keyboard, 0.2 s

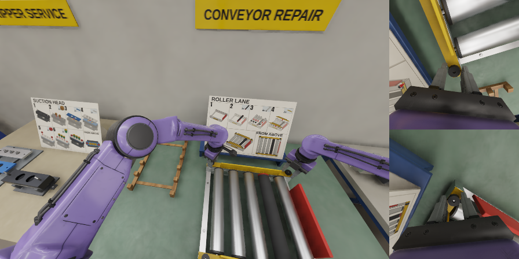R 467 596 321, 0 100 -1, 57 -1 -82, 34. L 92 596 378, 0 100 0, -62 0 -79, 34. Base. Camera 689, 0 69 73, 100 0 0

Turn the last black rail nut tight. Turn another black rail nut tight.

R> x21 L> x21
